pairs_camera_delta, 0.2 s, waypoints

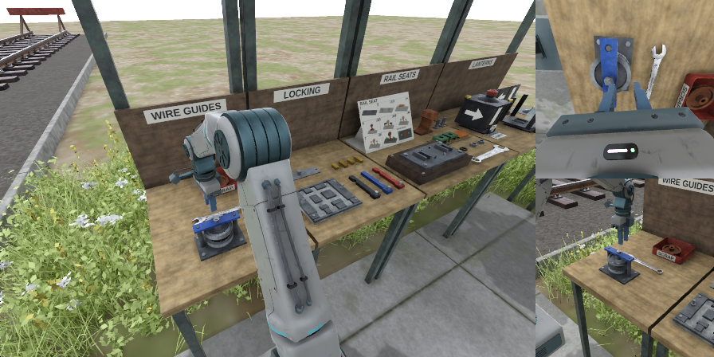R -194 88 792, -1 79 61, -58 -50 65, 31. Base. Camera 1504, 0 -80 -60

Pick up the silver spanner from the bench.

position x=-8 y=+0 z=+16 rotation rx=+0.0 ry=-20.5 rz=-15.9 grip=+13
